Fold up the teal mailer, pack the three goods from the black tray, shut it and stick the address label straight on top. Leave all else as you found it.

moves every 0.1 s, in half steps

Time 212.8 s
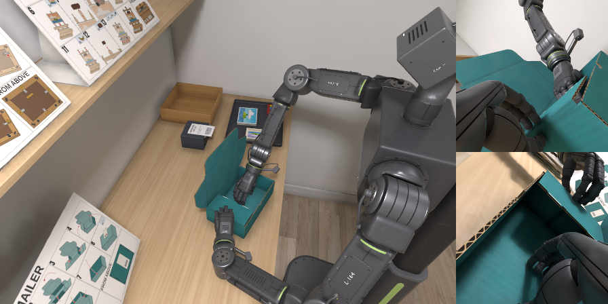C543 R525737435498600501443500418050t513508605i518570605m503570605r490571602l477573592e568634486 L506720400493570571493571430014t511472603i517446605m503444605r490447602l477445592e563688314

L505502509486500514500t502502501r500502500
L502504512475502518500t503502501i500499500l500501500
L502506516466502522500t503502500
L500508517462502523500i500499500
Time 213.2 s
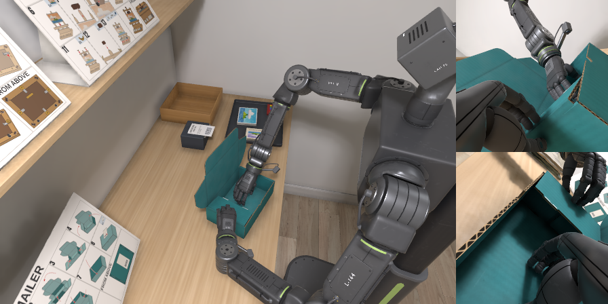C543 R525737435498600501443499418050t513508604i518570605m503570605r490571602l477573592e569634486 L506721401486576563486561422018t511475604i517444605m503444605r490449602l477447592e562686311

L500510517461504526500t502501500
L498512516464506529500
Rm500502501 L496514517464508529500m500499500
Ri499497501 L495516515465508531500
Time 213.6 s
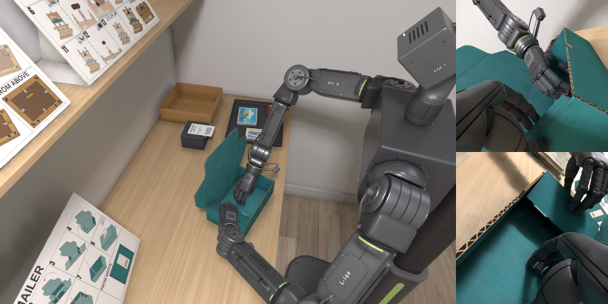C543 R525737435498600501443499418050t513508604i518570605m503571605r490571602l477573592e569634486 L506722403474585546476540412022t512479604i517443605m503444605r490448602l477447592e557681309

L494516513467510532500
Rt505501501 L494518513473512534500m500501500
Rm501502501 L494522511475514535500m500501500
L494524511478516537500
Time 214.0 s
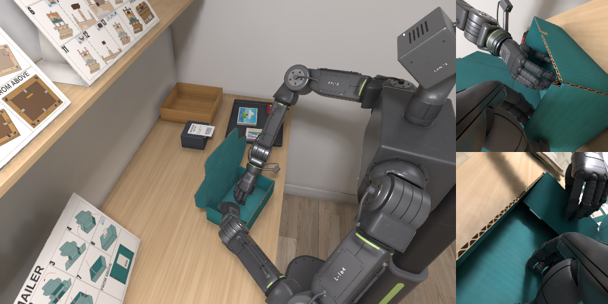C543 R525737435497600500443499418050t512509604i518571606m503571606r490571602l477573592e569634486 L504725404459585533464518409023t512479605i517443605m503444605r490448602l477447592e553680310

Ri499497500 L493526509483516539500
Rt505500501 L493526509487516537500
L494520507491512527500t500498500
Ri499497499 Li500501500
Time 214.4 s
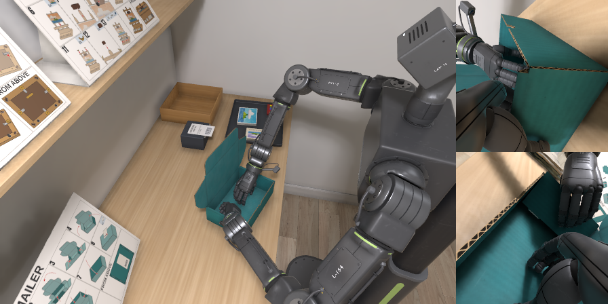C543 R525736435498600500443499418050t512509605i517571606m503571606r490571602l477573592e568633486 L503729405445578531453502412024t512479605i517442605m503444605r490449602l477447592e552681311

Rm501501500
Ri500497499
Rt505499500
Ri501501500
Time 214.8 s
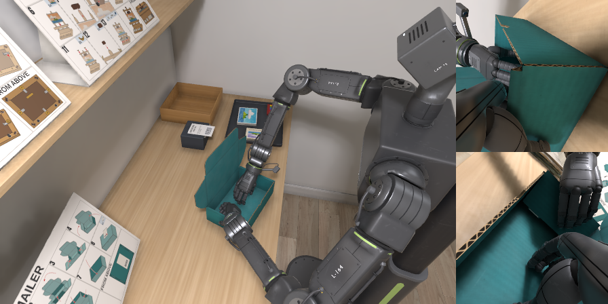C543 R525737435498600501443500418049t513509604i517568605m504572605r490571602l477573592e568633486 L502729406444577531452500412024t512479605i517441605m503444605r490449602l477447592e552681312

L497504497t500491498i500506499m500502499
Rt504499501i501502501m500500501 L489506489t501479493i500512497m500505498r500502499
Ri501502501 L486508486500500500500t502477492i500513496m500506498
Rt504498501i501503501m499499501 L489508489i500515496m500507498r500503499
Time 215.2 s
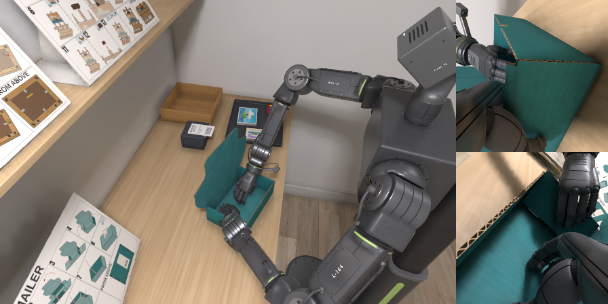C543 R525737435498600501443500418048t513510605i517569605m504572605r490571602l477573592e568634486 L502730404444577531452500412016t512472603i518442605m503444605r490447602l477447592e552680311

Li499516496r500506498
Ri501503500 L494506496t503483494i499516495m500508497
Rt504496500m499498500 Lt503483494i499516495
Ri501504500 L495506498t504481493i500517495m501509497r501507498l500501500
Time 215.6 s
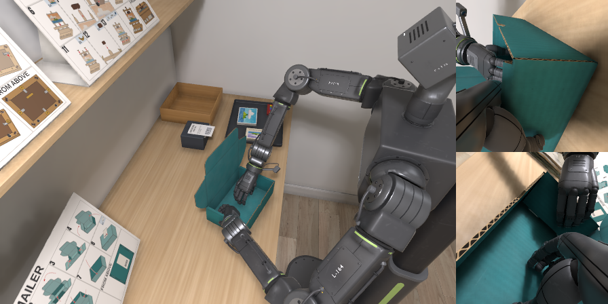C543 R525737435498600501443499418049t512510604i517569605m503572605r490571602l477573592e568633486 L501730404444576531452500412014t511471603i518443605m503445605r489448602l477447592e552680311

Rm499497500 Lt504480492i500517494m501510496
Lt505479491i499518494r501507497
Rt504496501i501504500
Rm500497500 Lt505477490i498518493m500510496r501508497l500501500
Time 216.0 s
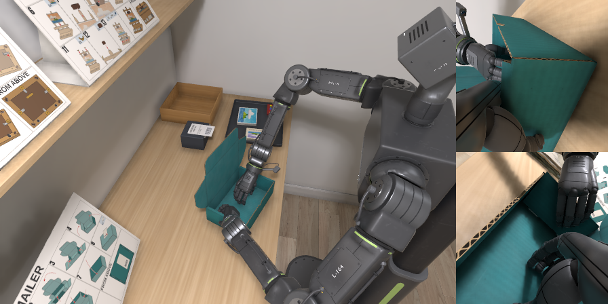C543 R525737435498600501443499418049t512509604i518570605m503572605r490571602l477573592e568634486 L501731404443576531452500412012t511470602i517445605m504446605r490448602l477448592e552680311

hold
Ri501504500 Lt506476489i500519493m500511496r501507497
hold
Rt504495500
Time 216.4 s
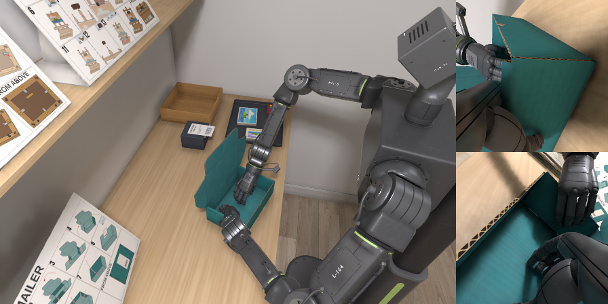C543 R525737435498600501443500418049t512509604i518571605m503571605r490571602l477573592e568633486 L501731404443576531452500412010t511469602i519446605m503447605r490449602l477449592e552680311

Rm501497500
hold
Rt504495501 L497506499t503488496i498509497m500505498r500503499
L498510501t499500500i499500500m500501500r500501500
Ri500504501 L499512503t500501500i500499500m500499500r500499500l500499500
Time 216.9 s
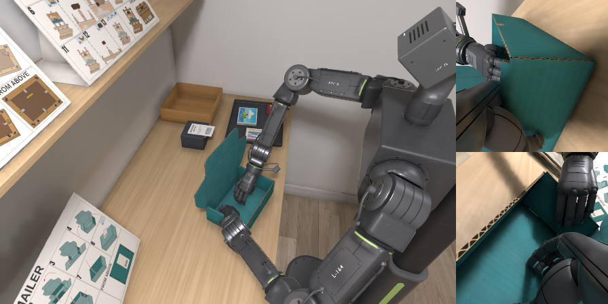C543 R525737435498600501443500418049t512509604i518571605m504570605r490571602l477573592e568633486 L501731404443576531452500412013t510471603i518445605m503446605r490448602l477449592e552680311

Rm500498501 Lt500501500i501499500m500498500r500498500l500498500
Lt501501500i501498500m500498500r500498500l500497500
Rt504494500m500501500 Lt501502500i501498500m500498500r500497500l500496500
Lt502511501i500492500m500492500r500494500l500488500
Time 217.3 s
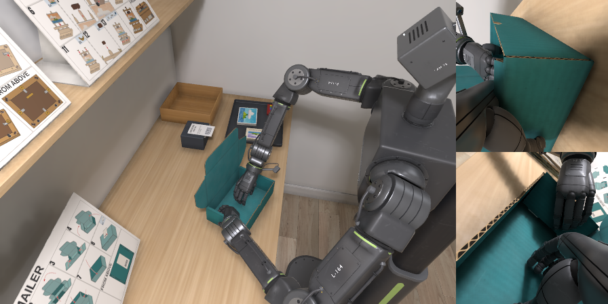C543 R525736435498600500443499418048t512509605i518570606m504569605r490571602l477573592e568633486 L501732404443576531452500412019t511474603i519441605m503443605r490445602l476445592e552681312

Ri500504500m500502500 L499504498t502520501i499485500m500485500r500488500l500484500
Lt501516501i499484499m501483499r500489500
Ri499504499 Li498487499m501491500r500489500l501493500
Rt504494500 Lt500503500i498493499m500499500l501496500
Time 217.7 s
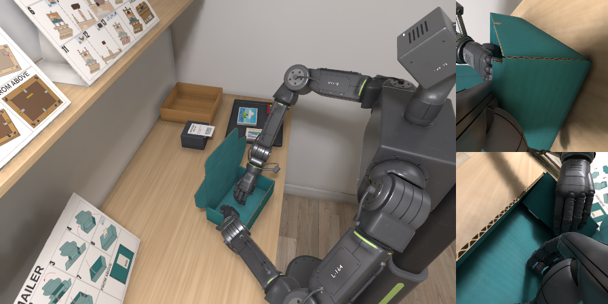C543 R525737435498600500443499418049t512509604i518571605m504570605r490571602l477573592e568633486 L501732404444577531452500412053t512490604i518423605m504427605r490432602l477430592e552680312

hold
Li500502500m500503500
Rm499502500 Li501507501m500504500
Rt505494501i500503500 Li501508501
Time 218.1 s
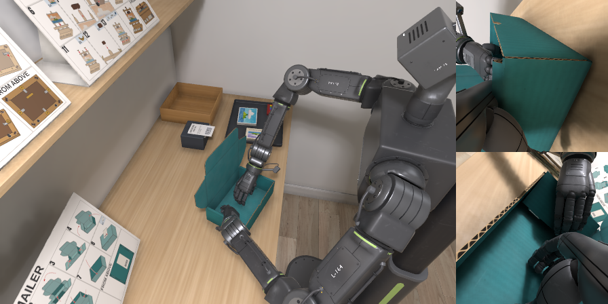C543 R525737435498600501443500418050t512509604i517572605m504570605r490571602l477573592e568634486 L501732404444577531452500412052t512491604i517425605m503429605r490429602l477428592e552680312

L497504499i500507501m500504500
L497508497i500506500m500503500
Rm500501501 L497512497i500506500
Ri500502501m500501501 L497516499
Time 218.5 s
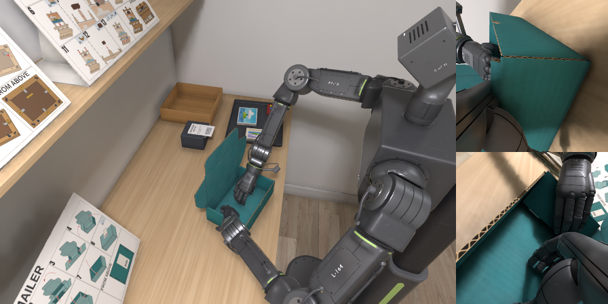C543 R525737435498600501443500418050t512510604i517572605m503571605r490571602l477573592e568633485 L501733404444577530453500412048t512491604i518429605m503431605r490429602l477428592e552681312

Ri500501501 L497518499i500505500
L498520501i500505500m500500499
Rt505492500i501500500 L498520501m500499500
L499522503m500498500
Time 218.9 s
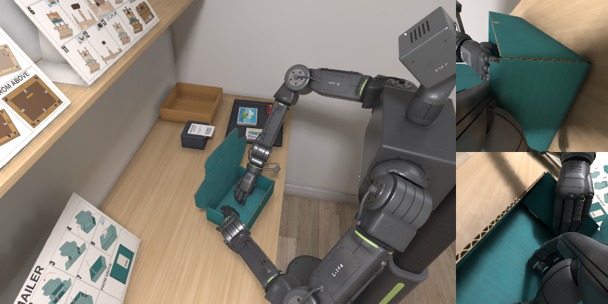C543 R525737435498600501443499418050t512510604i517572606m503571605r490571602l477573592e568633486 L501733404445578530453500412047t512491604i518432605m503431605r490429602l477428592e552681312

Rt505491500i501500500m501500500 L499522503
Ri501499500 L499524503
L499524503i500501500
L500524504
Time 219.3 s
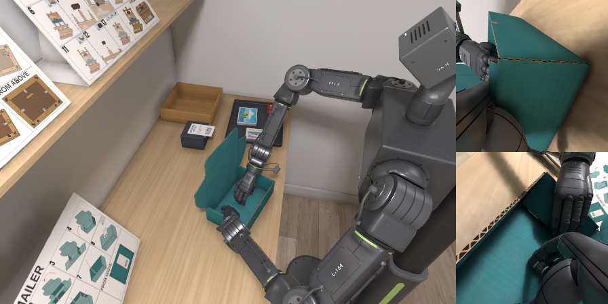C543 R525737435498600501443499418050t512509604i517572605m503571605r490571602l477573592e568634486 L502734405445579529453500412047t512491604i518433605m503430605r490429602l477428592e552681313

Li500499500
L499524503
Ri501499500 Li500498500
hold
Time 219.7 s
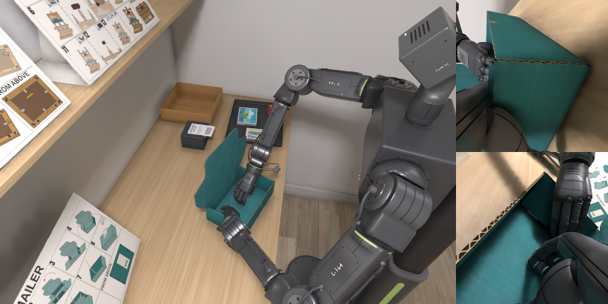C543 R525737435498600501443500418050t512509604i518572605m503571605r490571602l477573592e568634486 L502734405445579529453500412048t512491604i518431605m503430605r490429602l477428592e552681313

Rm500501501 L498520501t501500500
Ri501498500
Rt505491500
hold
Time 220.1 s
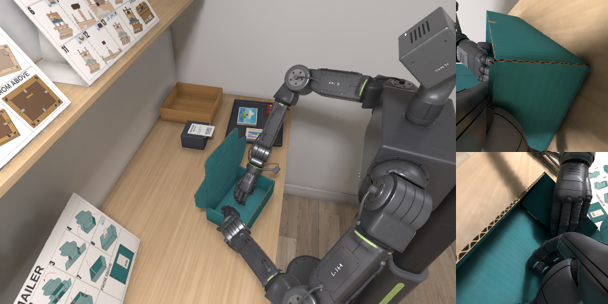C543 R525737435498600501443499418050t512509604i518571605m503570605r490571602l477573592e568634486 L502734405445579529453499412048t513491604i518431605m503430605r490429602l477428592e552681313

Rt506491500 Li500499500
Ri500498501 Lt501490501i500503500m500504501r499505500
Li500505500m499503501r498503501
Lm500507499r498507499
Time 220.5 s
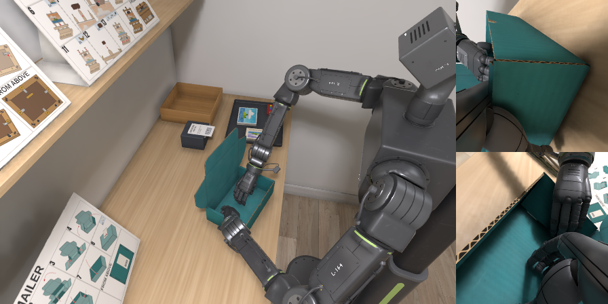C543 R525737435497600500443499418050t512508604i518571606m503570605r490571602l477573592e568634486 L502734405445579528453499412038t514484605i518433605m503433606r489433603l477428592e552681313

Ri499498500 Li500505500m500507499r498507499
Li500503500
Li501500499m500506498r500506499
Li500498500m500506498r501506499
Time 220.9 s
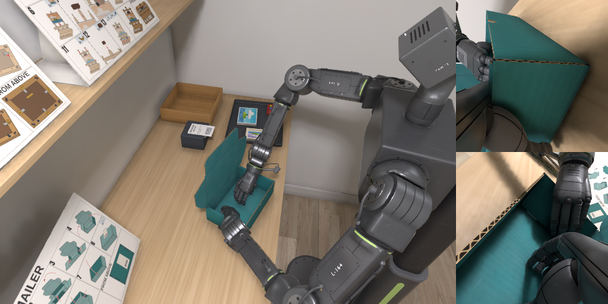C543 R525737435497600501443499418050t512508604i518571606m503570605r490571602l477573592e568634486 L502734405445579528453499412032t514482605i518436605m503440604r488440601l476428592e552681313

Rm501502500 Li500497500m500506498r501506498
Lm500506498r501506498
Lm500506498r500506498
Li500499500m500506498r500506498
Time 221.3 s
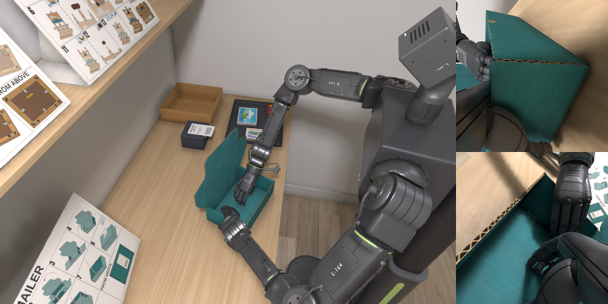C543 R525737435498600501443499418050t512509604i518571605m504571605r490571602l477573592e568634486 L502734405445579528453499412030t514482605i518433605m503445603r489447599l477428592e552681314

Lm500506497r500506498
Lm501506497r501506498
Rm500501500
L497516499
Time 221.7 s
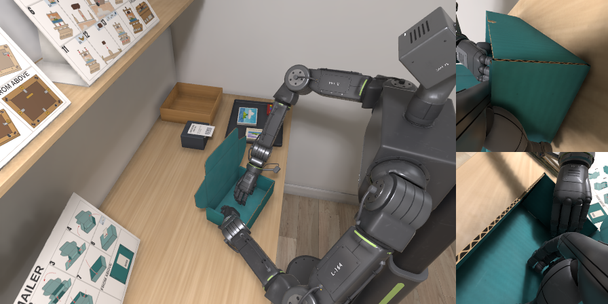C543 R525737435498600501443499418050t512509604i518571605m504571605r490571602l477573592e568634486 L502734405445578529453499412029t514482605i518432605m504447601r489450598l477428592e552681314

L497510499
Rt507492500m499501500 L497502499
Rm499500500 L497498499
L497496499
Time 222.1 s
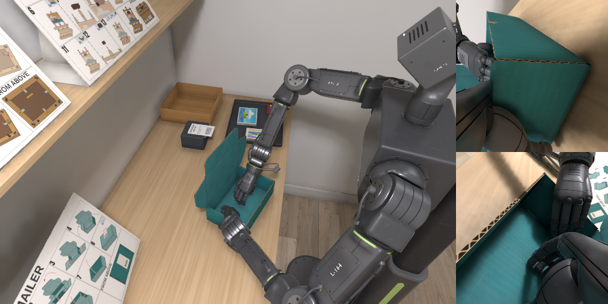C543 R525737435498600500443499418051t512508604i518570605m503572605r490571602l477573592e568633486 L502734405445578529453500412028t514482605i518432605m504449601r489451598l477428592e552681313

Ri499498500
L498498501t500499500m500502499
Rt507493501
hold
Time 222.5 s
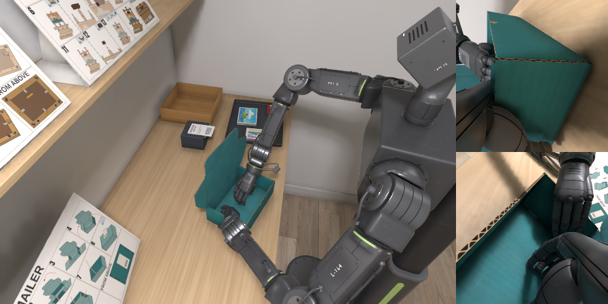C543 R525737435498600501443499418051t512508604i518570605m503571605r490571602l477573592e568633486 L502734405444577530453500412027t514481605i518432605m504450600r489452598l477428592e552681313

L500500500
Rm500499501
Ri499499500
hold
Lt500491500i501503501m500506497r501505497
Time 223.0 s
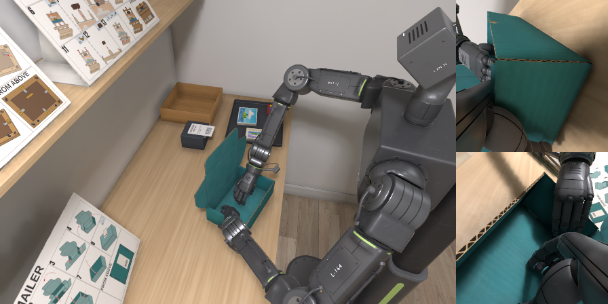C543 R525736435498600501443500418050t512508605i517570605m503571605r490571602l477573592e568633485 L502733405444577530453500412027t514481605i518432605m504450600r489452598l477428592e552681313

Li502505500
Li502507499m500505497
Li501507499r500504498
Li500507499m500502499
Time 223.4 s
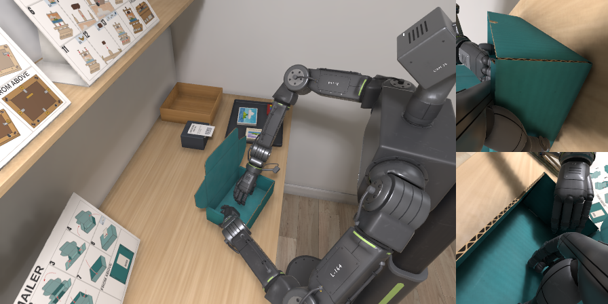C543 R525736435498600501443500418050t512508605i517570605m503571605r490571602l477573592e568633486 L502733405444577530453500412017t514476606i520440605m504453598r490454596l477428592e552681313

Ri501500500 Li499506499
Li499506498r500503499
Rt506493500i501501500 Li499506498
hold
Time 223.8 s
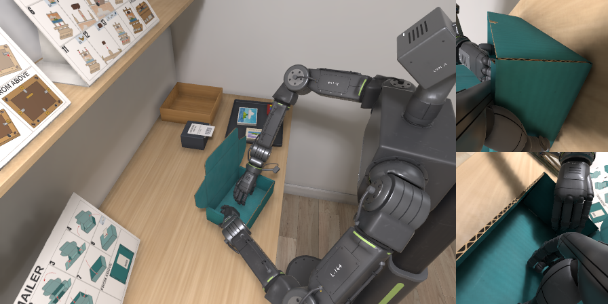C543 R525737435498600501443500418050t512508605i518570605m504571605r490571602l477573592e568633486 L502733405444577530453500412013t514476606i519448603m504453599r489454596l477428592e552681313

Rm500499500
Ri500501500
Rt505494499
hold
Ri500501500
Rt505494500 Li499512494
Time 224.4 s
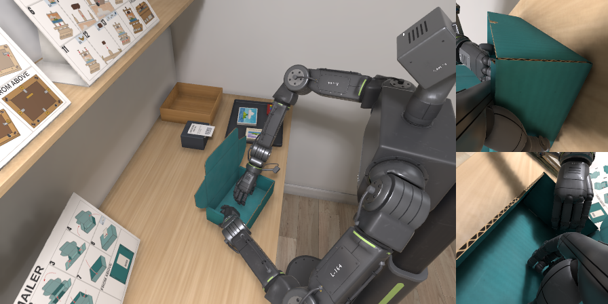C543 R525737435498600500443499418051t512508604i518570605m504571605r490571602l477573592e568634486 L502733405444577530453500412012t514476606i518449603m504453599r489454596l477428592e552681313

Rm499498501 L499498498
Rt505495501 L499496498i499512494
Li499511493
Rt505496501 Li499511493
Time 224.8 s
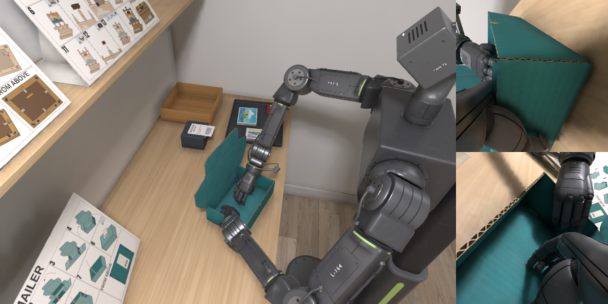C543 R525737435498600500443499418051t512508604i518570605m504571605r490571602l477573592e569634486 L502733405444577530453500412007t514476606i518458599m504455598r490456596l477428592e552681312

Ri500502501 Li499511493r500503498
hold
Rt506496501
hold
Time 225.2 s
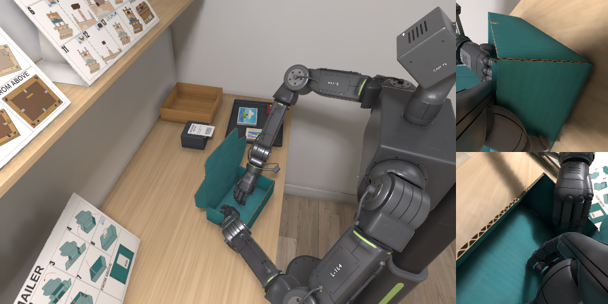C543 R525737435498600500443499418050t512508604i518571606m503571606r490571602l477573592e569634486 L502733405444577531452500412007t514476606i517459598m504455598r489457595l476428592e552681312

Rm499497500
hold
L499502498i500506496
Ri500501500m500498500 L499508498
L499512498
Rt505495500 L500516500
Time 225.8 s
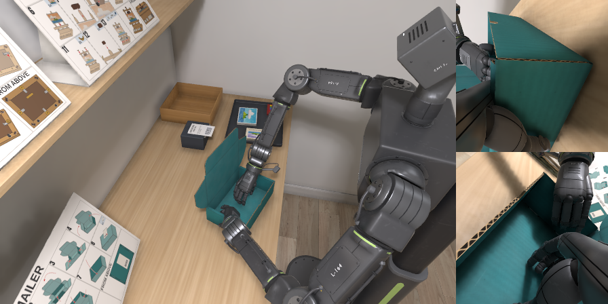C543 R525736435498600501443499418049t513509605i518571606m503570605r490571602l477573592e568633486 L502733405444577531453500412007t513476606i518458598m504455598r489457595l476428592e552681313

L500518500
Ri500501499m501499500 L500520500i499505498
L499520498
hold
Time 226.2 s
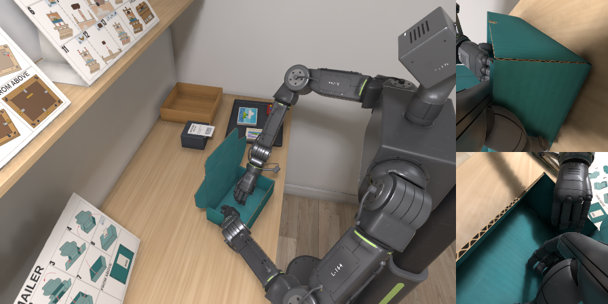C543 R525737435498600501443499418050t512509604i518571605m503570605r490571602l477573592e568634486 L502734405444578530453500412007t513477606i517459598m504455598r489457595l476428592e552681313

hold
Ri500500501
Rm501499501
Ri499499501
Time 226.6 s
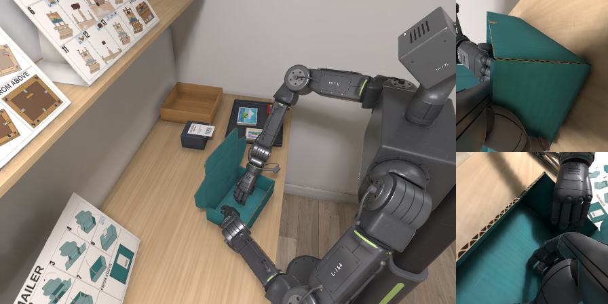C543 R525737435498600501443499418050t512509604i518571605m503570605r490571602l477573592e568634486 L502734405445578530453500412007t512476606i517459598m504455598r489457595l476428592e552681313

Rm501500501
hold
Lt501497500i500504498
Ri500499500m501500500 L497512499t500499500i500501499r500501500
Rt506494501 L497506497t500501500i500499500m500499500r500499500l500499500
Rm501501500 L496502495i500499500m500498500l500501500
